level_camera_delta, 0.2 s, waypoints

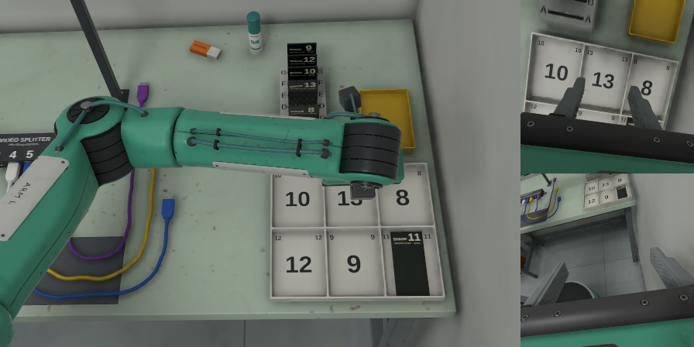R 136 645 -191, -8 55 83, 99 10 3, 110. L 99 868 488, 1 93 36, 100 -1 0, 58. Camera 960, -5 87 50, 100 6 0

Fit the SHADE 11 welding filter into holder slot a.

R499500500500500500500 L520500480481500500500
